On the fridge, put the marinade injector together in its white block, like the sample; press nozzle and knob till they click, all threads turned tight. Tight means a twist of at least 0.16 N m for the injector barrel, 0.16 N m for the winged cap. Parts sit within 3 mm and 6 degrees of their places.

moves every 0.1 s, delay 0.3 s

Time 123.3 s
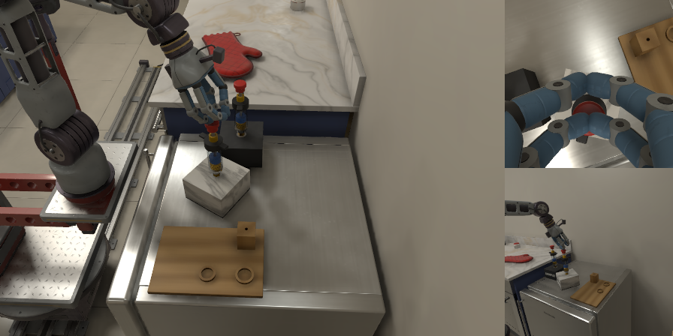C545 R479628413541589483463500407000t519494644i518504643m482505643r482495643e365572458

R501507499m500508505r500493505
R501500500m500509505r500492505
R501494500m500510506r500490506
R501490500m500508504
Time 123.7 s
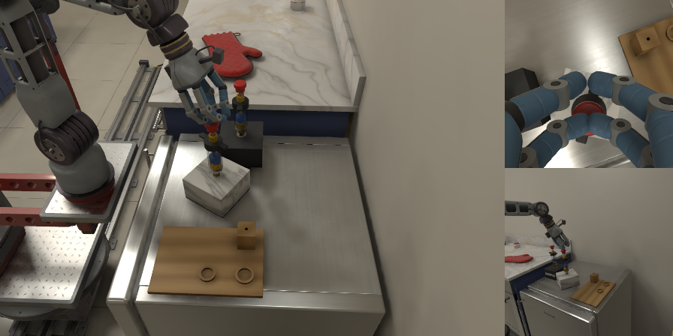C545 R479628413541590483463500407002t519490646i518508646m482505643r482494643e365572459

R500491500m500503502r500497502
R500496500m500498499r500502499
Ri500499500m500496498r500504498
hold
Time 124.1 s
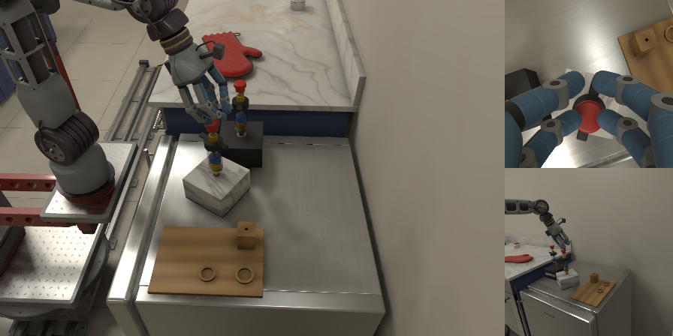C545 R479625413541590483463500407005t519490647i518511647m482515649r482485649e365572458

R500498500t500498500i500501500m500500499r500500499
R499490500t500495500i500505500m500504499r500497499
R496481501t500492500i500509500m500507500r500493500
R488472505t500490500i500511500m500510500r500490500
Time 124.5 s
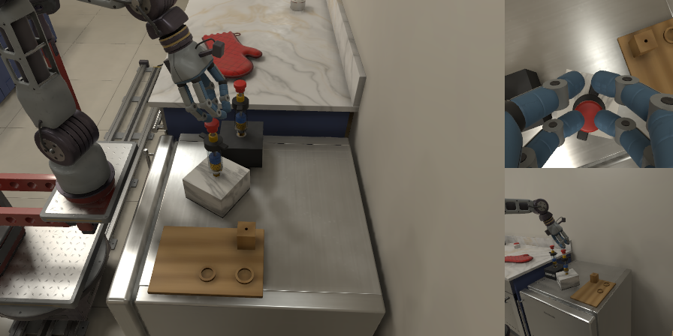C545 R479625413541590483463500407004t519490647i518510647m482512647r482488647e365572458

R478468509t500489500i500512500m500511500r500489500
R470468512t500489500i500512500m500511500r500488500
R467472513t500489500i500512500m500512500r500488500
R468475512
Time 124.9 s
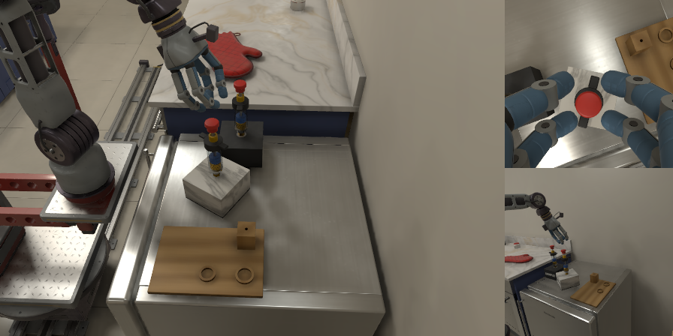C545 R475616414541590483463500407024t519480647i518519647m482520647r482480647e363572459

R472479511m500505500
R478484508
R484488506
R492493503
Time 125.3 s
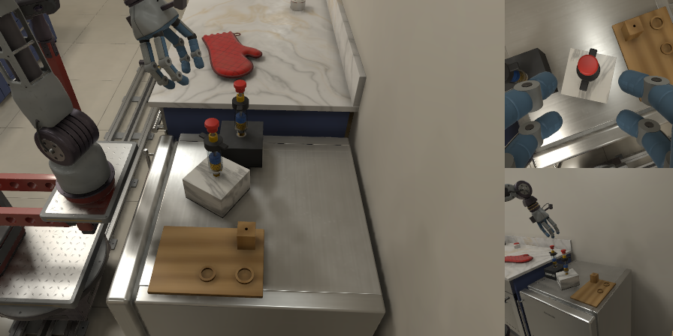C545 R462604420541589483463500407049t519467647i518532647m482532647r482468647e353573463

hold
hold
R500500500
hold
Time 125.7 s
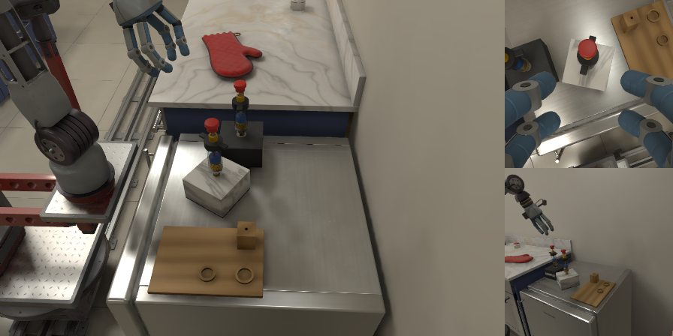C545 R457600422541590483463500407050t519467647i518533647m482533647r482467647e347574466

hold
hold
hold
hold
